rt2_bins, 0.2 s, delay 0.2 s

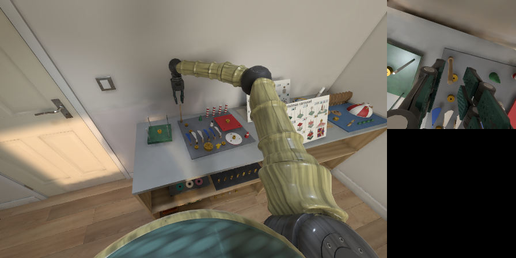R 950 -225 1008, 0 0 -100, -7 -100 0, 30. Base. Head -21 42. Camera 128 -30 1488, 69 -26 -68, -35 -94 0

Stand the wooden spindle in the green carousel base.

0 129 127 109 127 128 128 186 128 128 128 128 128
